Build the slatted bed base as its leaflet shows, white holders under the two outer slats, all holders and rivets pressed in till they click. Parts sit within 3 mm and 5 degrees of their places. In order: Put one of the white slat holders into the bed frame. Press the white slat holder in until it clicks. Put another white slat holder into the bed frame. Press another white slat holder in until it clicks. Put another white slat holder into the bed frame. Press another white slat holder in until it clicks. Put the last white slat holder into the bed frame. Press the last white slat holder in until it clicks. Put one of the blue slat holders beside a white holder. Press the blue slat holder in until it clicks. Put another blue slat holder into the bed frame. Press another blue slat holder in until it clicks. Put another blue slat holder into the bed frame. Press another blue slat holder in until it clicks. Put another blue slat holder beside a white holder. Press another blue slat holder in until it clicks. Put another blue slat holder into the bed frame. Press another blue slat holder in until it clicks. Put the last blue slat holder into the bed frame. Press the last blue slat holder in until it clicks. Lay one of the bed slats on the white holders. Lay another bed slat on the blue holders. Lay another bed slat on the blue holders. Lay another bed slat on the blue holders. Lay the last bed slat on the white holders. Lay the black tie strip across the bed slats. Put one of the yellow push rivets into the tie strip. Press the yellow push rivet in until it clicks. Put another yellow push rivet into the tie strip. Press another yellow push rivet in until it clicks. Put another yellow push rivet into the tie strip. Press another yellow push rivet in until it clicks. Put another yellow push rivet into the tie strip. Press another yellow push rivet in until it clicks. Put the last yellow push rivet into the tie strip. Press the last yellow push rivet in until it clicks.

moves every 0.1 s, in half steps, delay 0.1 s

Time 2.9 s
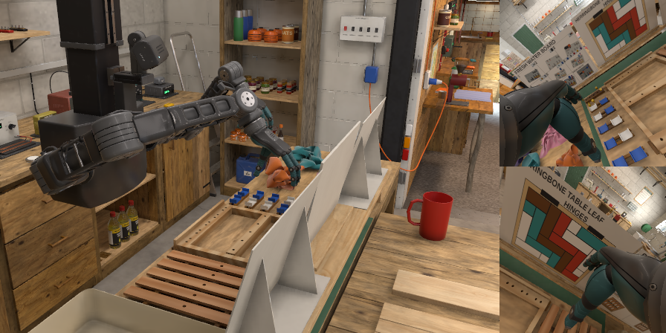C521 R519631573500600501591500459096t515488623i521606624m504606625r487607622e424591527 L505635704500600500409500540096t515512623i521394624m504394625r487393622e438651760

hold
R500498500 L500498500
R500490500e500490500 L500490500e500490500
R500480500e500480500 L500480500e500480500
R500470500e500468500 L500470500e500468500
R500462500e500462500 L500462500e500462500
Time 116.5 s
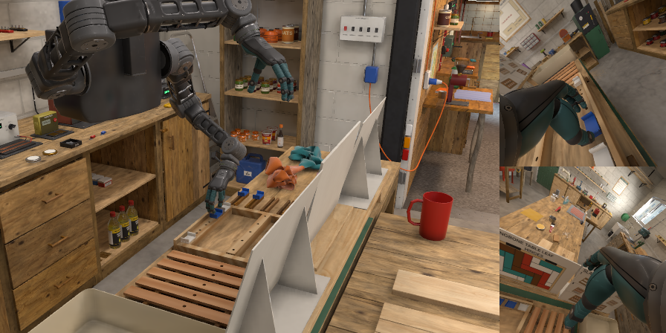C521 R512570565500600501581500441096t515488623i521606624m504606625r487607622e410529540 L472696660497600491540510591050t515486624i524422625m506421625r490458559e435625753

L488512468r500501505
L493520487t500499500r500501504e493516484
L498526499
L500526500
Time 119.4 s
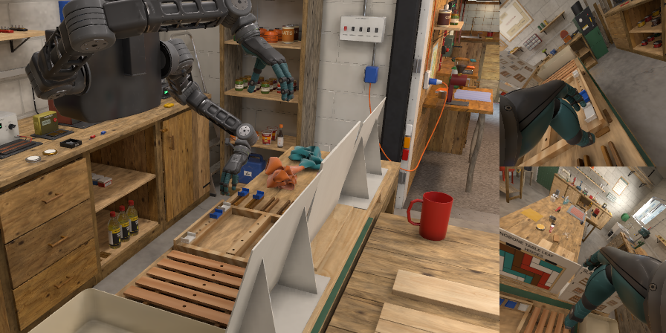C521 R512570565500600501581500441096t515488623i521606624m504606625r487607622e410529540 L485691690496599491540510591056t515488625i524418625m506417625r490460566e433613762

L542500598
L538502592
L534504578
L527508563
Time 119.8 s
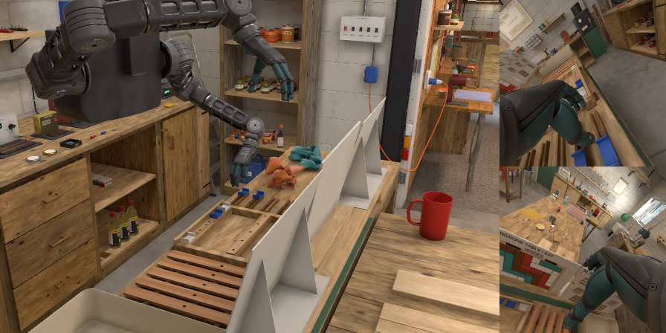C521 R512570565500600501581500441096t515488623i521606624m504606625r487607622e410530540 L494691710496599491540510591056t515488625i524418625m506417625r490460566e433610764

L519518545503502499500
L511530529
L506532515
L502528505
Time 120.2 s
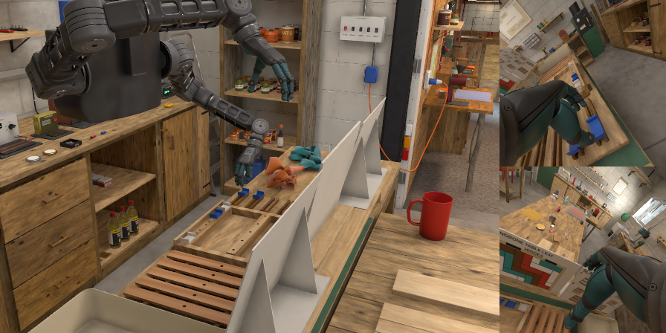C521 R512570565500600501581500441096t515488623i521606624m504606625r487607622e410529540 L498696718496600491541509591056t515488625i524418625m506417625r490460566e436611764

hold
L500506500
hold
hold
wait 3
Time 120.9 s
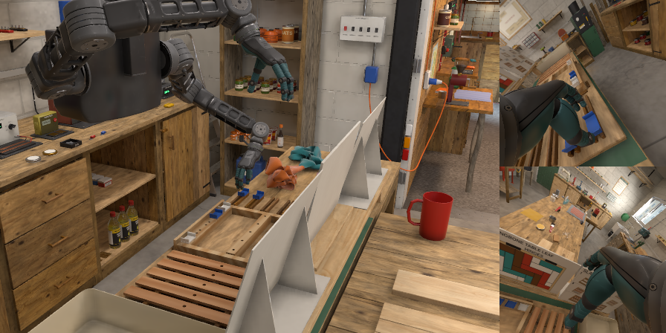C521 R512570565500600501581500441096t515488623i521606624m504606625r487607622e410529540 L498699719496600492541509591056t515488625i524418625m506417625r490460566e437612763

L498514499
L498526499
L498528499
L500522500
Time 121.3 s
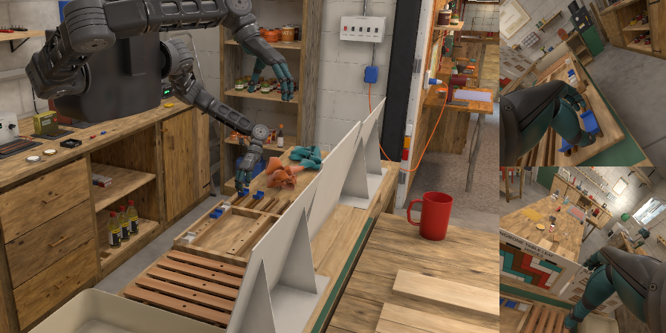C521 R512570565500600501581500441096t515488623i521606624m504606625r487607622e410529540 L497702718496600492541509591056t515488625i524418625m506417625r490460566e437613763

L500514500
hold
hold
Lt500495500i500505500m500505500
hold
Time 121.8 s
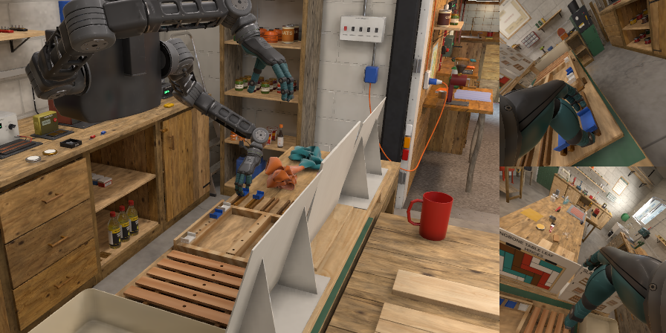C521 R512570565500600501581500441096t515488623i521606624m504606625r487607622e410529540 L497704718496600492541509591056t515488625i524418625m506417625r490460566e438615761

Lt500495500i500505500m500505500
Lt500496500i500505500m500505500
Lt500496500i500505500m500505500
Lt500500499i499500500m500501500
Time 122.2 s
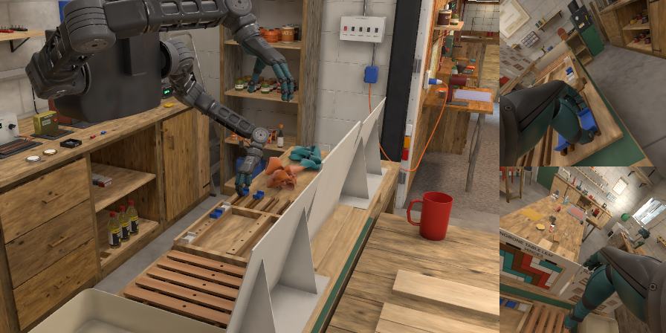C521 R512570565500600501581500441096t515488623i521606624m504606625r487607622e410529540 L497704718496600492541509591046t515484625i524423625m506423626r490460566e438615762

Lt501492499i499502500m500503499r500500499
Lt501483497i499506499m500506498r500500497
Lt502478495i499509498m500509497
Lt501480496i500510498r500500497
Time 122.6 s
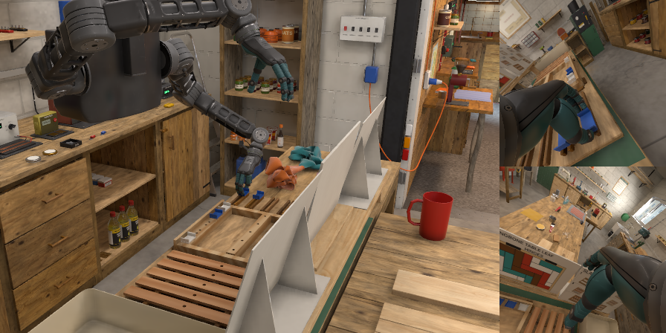C521 R512570565500600501581500441096t515488623i521606624m504606625r487607622e410529540 L497704718496600492541509591043t515482624i523424625m506424625r490460565e438615762

Lt501480496i499511498m500511497r500500497
hold
Lr500500497
L500496500
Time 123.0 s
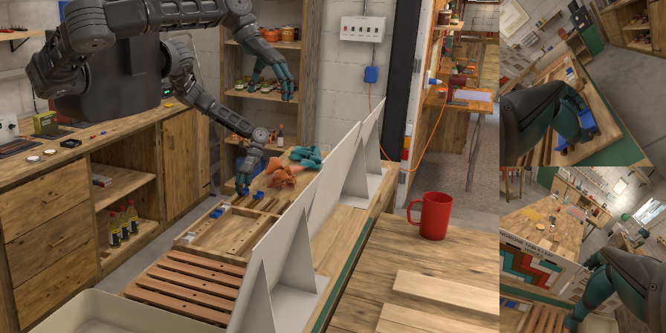C521 R512570565500600501581500441096t515488623i521606624m504606625r487607622e410529540 L497704718496600492541509591042t515481624i523425625m506425625r490460561e438615762

L500480500r500499497e501486510
L500462500
L501444498
L498438495r500499499
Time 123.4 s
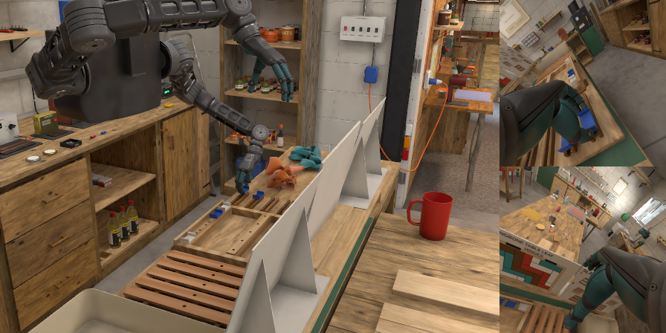C521 R512570565500600501581500441096t515488623i521606624m504606625r487607622e410530540 L497700718496600492541509591042t515482624i523425625m506425625r490459558e438612763

L494446483e479492505
L487462470e474512493
L478480449r500499499e476518489
L472490434
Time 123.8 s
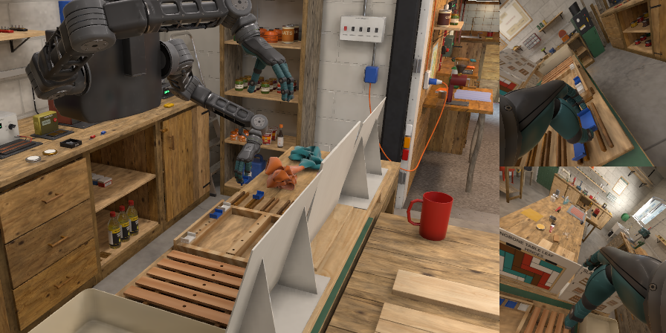C521 R512570565500600501581500441096t515488623i521606624m504606625r487607622e410530540 L496690715496600492541509591042t515482624i523425625m506425625r490458557e433610764

L464496416
L458500402
L455502395497500501500
L455500395
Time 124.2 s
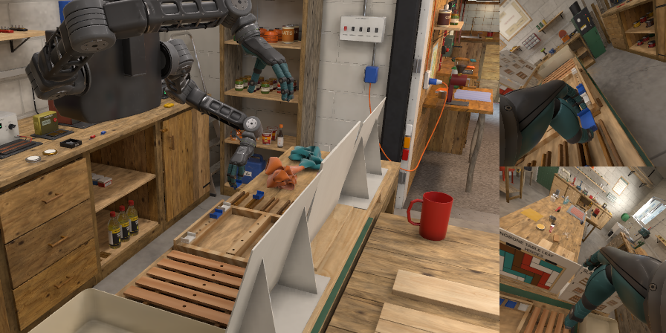C521 R512570565500600501581500441096t515488623i521606624m504606625r487607622e410530540 L489688699496600492541508591042t515482624i523425625m506425625r490457556e430613763

L455500395
L455500395
L455500395
L457500396
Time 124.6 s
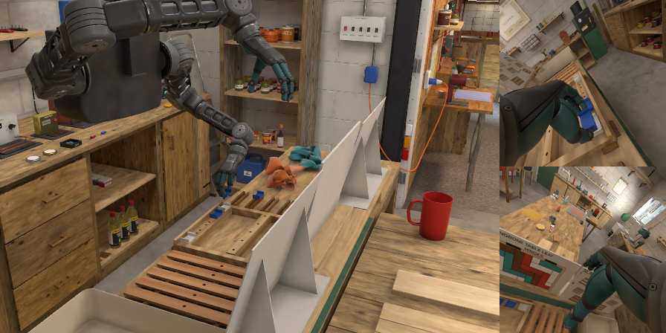C521 R512570565500600501581500441096t515488623i521606624m504606625r487607622e410530540 L479689677496600492541509591042t515482624i523425625m506425625r490457556e431618759

L458500402e521534470
L461500410
L466504424
L472510439
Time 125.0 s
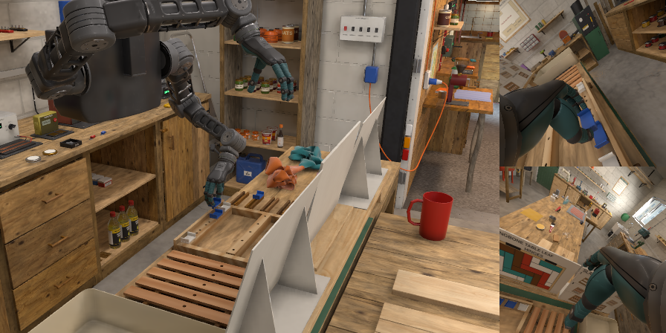C521 R512570565500600501581500441096t515488623i521606624m504606625r487607622e410529540 L471689657496600492541509591042t515482624i523425625m506425625r490457556e435626753

L482524458
L488534475
L493534487t500480496i500510499
L496526495
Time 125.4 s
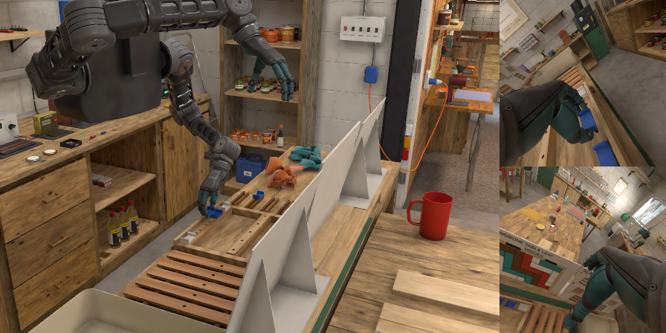C521 R512570565500600501581500441096t515488623i521606624m504606625r487607622e410530540 L466693647496600492541509591042t515482624i523425625m506425625r490457556e435632747

L500516500
hold
hold
hold
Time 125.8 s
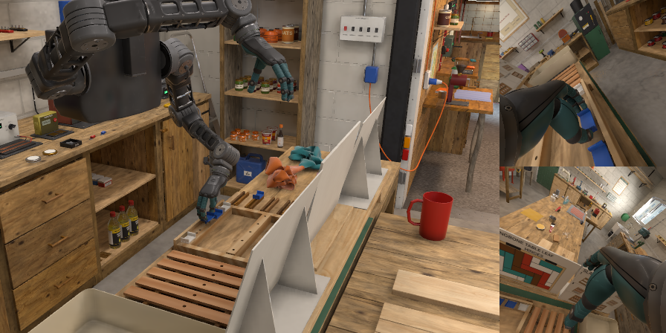C521 R512570565500600501581500441096t515488623i521606624m504606625r487607622e410530540 L466697646496600491541509591042t514482624i524425626m506425625r490457556e435632745

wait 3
L500500500498494499500
L497502501498490499500
L497506501
L500508500t502479496i499510498
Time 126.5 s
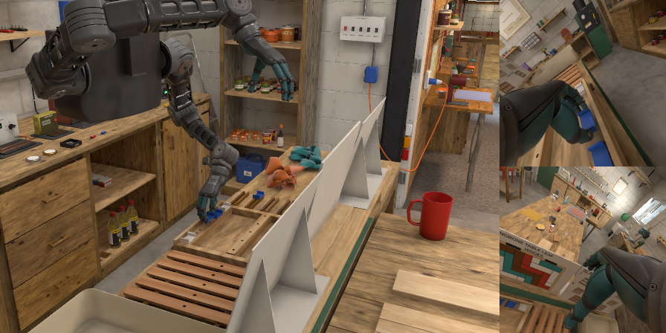C521 R512570565500600501581500441096t515488623i521606624m504606625r487607622e410530540 L466697646497599490538510592042t514482624i524425626m506425625r490457556e433632746

L503508499
L500508500
L498508499
L499510502
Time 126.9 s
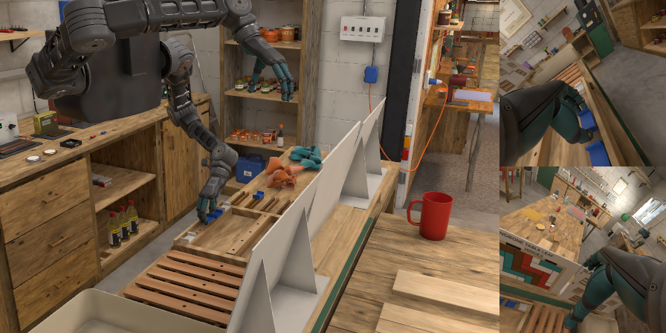C521 R512570565500600501581500441096t515488623i521606624m504606625r487607622e410530540 L466699646497599490537510592042t514482624i524425625m506425625r490457556e433632746

hold
hold
L500502500t503479495
hold
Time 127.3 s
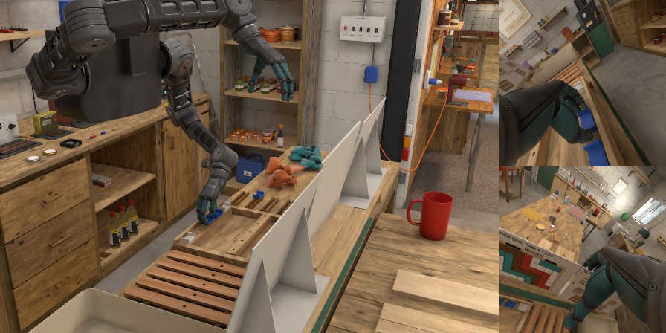C521 R512570565500600501581500441096t515488623i521606624m504606625r487607622e410530540 L466700646497599490537510592042t514482624i524425625m506425625r490457556e433633745

Lt503484497i499507499m499508498
L499504502t501495500i500503500m500503500
L499506502t500501500i500499500m500499500
L499506502t500503500i500497500m500497500
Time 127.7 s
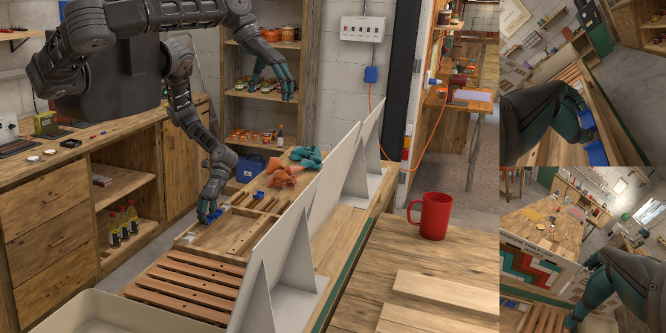C521 R512570565500600501581500441096t515488623i521606624m504606625r487607622e410530540 L466700646497599490537510592043t514482624i524425626m506424625r490457556e433633745

Lt500503500i500496500m500496500
L500492500m500498500
L501482498t500503500i500499500e493500501
L498474495m500501500r500501502
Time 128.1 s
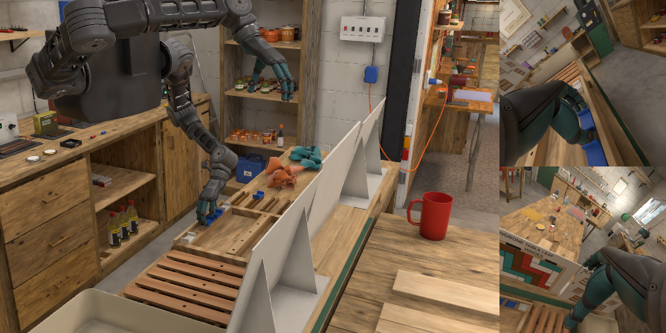C521 R512570565500600501581500441096t515488623i521606624m504606625r487607622e410530540 L466700646497599490537510592049t514485625i524421626m506420625r490457556e433633745

L493474487t501500500r500501505
L491484470r500503506
L486498458r500502506
L489512466r500501505
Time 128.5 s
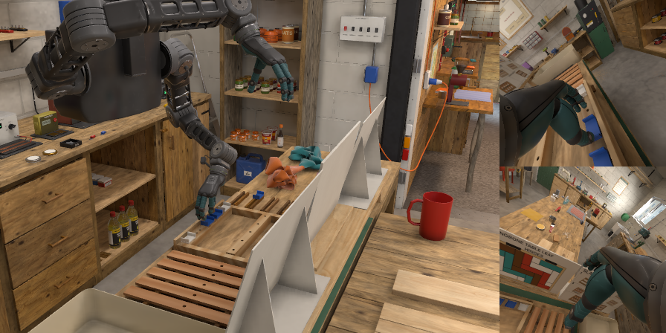C521 R512570565500600501581500441096t515488623i521606624m504606625r487607622e410530540 L465696644497599490537510592050t514486624i524421626m506421625r490459560e432634744

L495522488
L500526500r500500502
L500526500
L500524500r500500501
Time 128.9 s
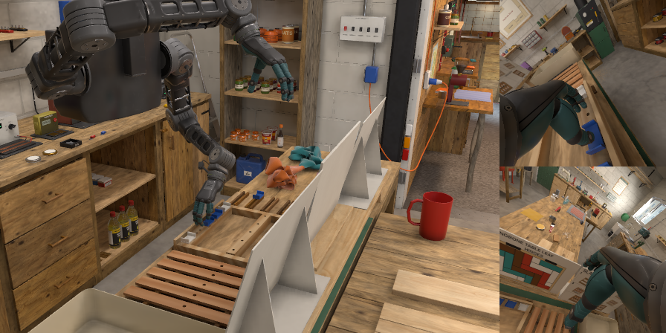C521 R512570565500600501581500441096t515488623i521606624m504606625r487607622e410530540 L464700640497600491537510592050t515486625i524421626m506421625r490460565e432636741

L499522502t500499500
L497524501
L496526503
L496526503t498499501
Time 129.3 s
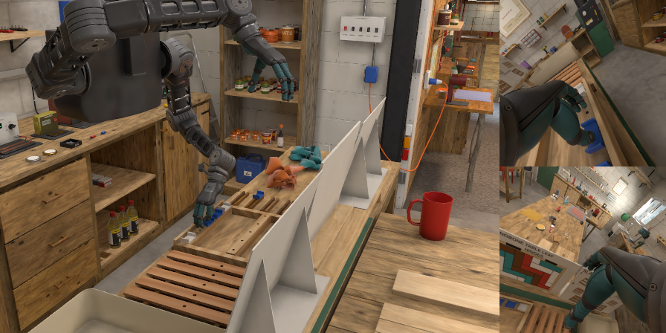C521 R513570565500600501581500441096t515488623i521606624m504606625r487607622e410529540 L464701639498600491536509593050t517486624i524421626m506421625r490460566e433636740

hold
Lt497500501
Lt496500501
L495524502t496501501
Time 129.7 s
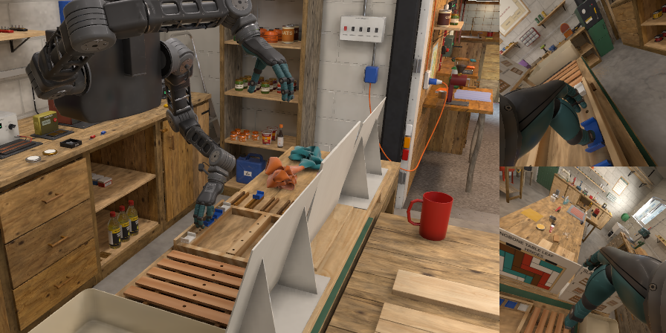C521 R513570565500600501581500441096t515488623i521606624m504606625r487607622e410530540 L464701639498600493536507593049t517485624i524421626m506421625r490460566e433637740

L495514502t495501501
L495504502
L497490501e491496504
L500474500t497501500
L502462501t500501500
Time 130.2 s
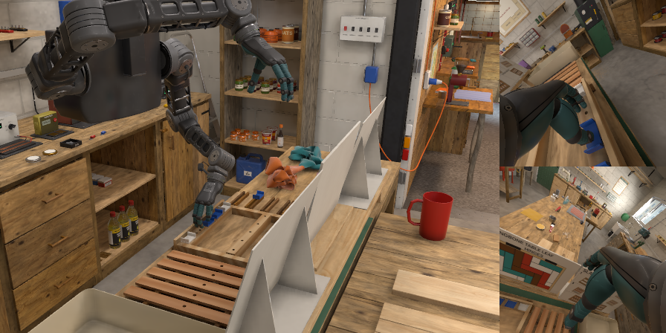C521 R512570565500600501581500441096t515488623i521606624m504606625r487607622e410530540 L464700640497600492537508593049t513485625i524421626m506421625r490460566e432637740

L504464509t502503500i499497500m500496500
L513472518
L520478529t502502500i500497500
L531488547
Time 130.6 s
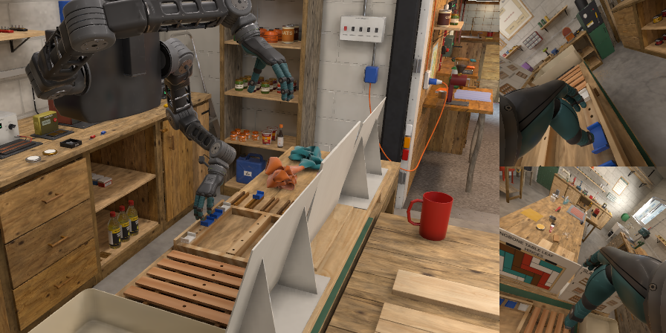C521 R512570565500600501581500441096t515488623i521606624m504606625r487607622e410530540 L465693641497600490537510593054t514488625i523419626m506419625r490460566e433634743

L541496562e511472534
L553502577e512468536
L558502585500502500500e514464537
L562500591e515462536
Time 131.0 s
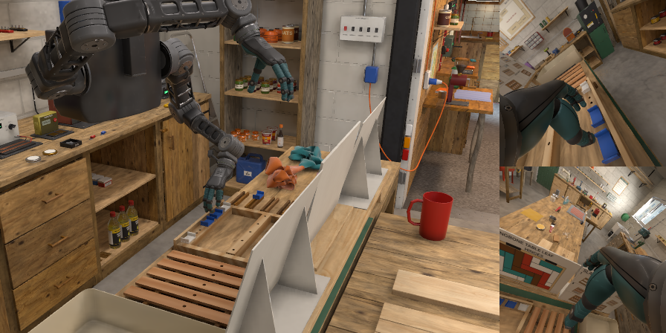C521 R512570565500600501581500441096t515488623i521606624m504606625r487607622e410530540 L473692653497599490537510592056t515488625i524418626m506418625r490460566e435629750

L560500590e513466530
L560502590502500501500e512472525
L560502590
L561500588502502501500
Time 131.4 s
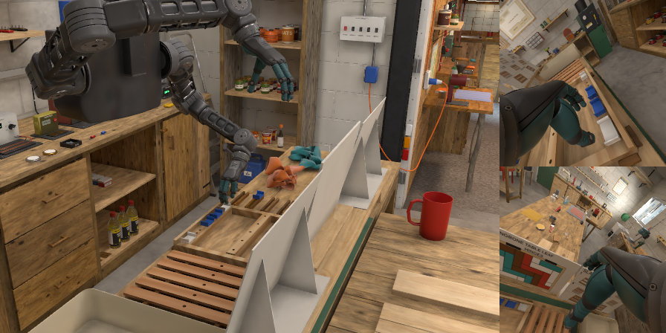C521 R512570565500600501581500441096t515488623i521606624m504606625r487607622e410530540 L485692672496599490538510592056t515488625i524418626m506418625r490460566e438621757

L561500588
L561500588
L558500589
L556500585503502499500
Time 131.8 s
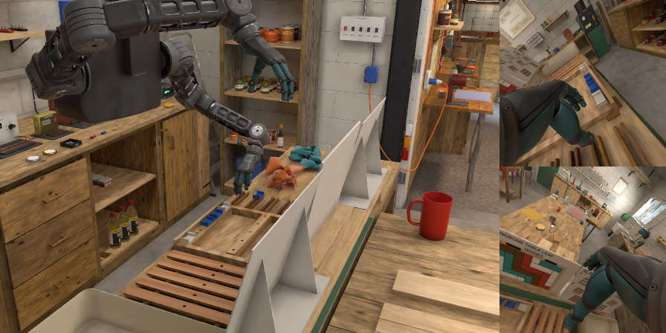C521 R512570565500600501581500441096t515488623i521606624m504606625r487607622e410530540 L498691690496599490538510592056t515488625i524418626m506418625r490460566e441617760

L553502577
L545504564
L535508549
L524520536
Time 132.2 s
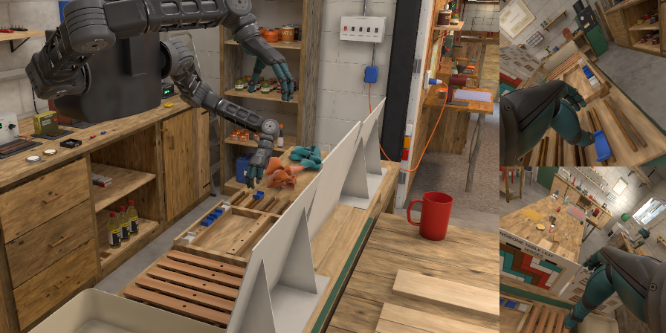C521 R512570565500600501581500441096t515488623i521606624m504606625r487607622e410530540 L509692706496600491539510591056t515488625i524418626m506418625r490460566e446616760

L515530522
L508532511
L503526504
hold
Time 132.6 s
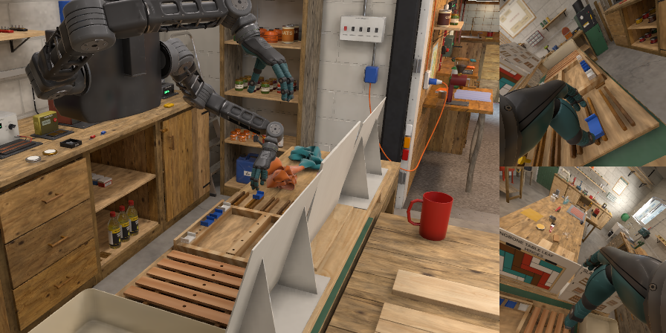C521 R512570565500600501581500441096t515488623i521606624m504606625r487607622e410530540 L513697712496600491539510591056t515488625i524418626m506418625r490460566e449617759

L500504500
hold
L500500500
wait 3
L498514499500502500500
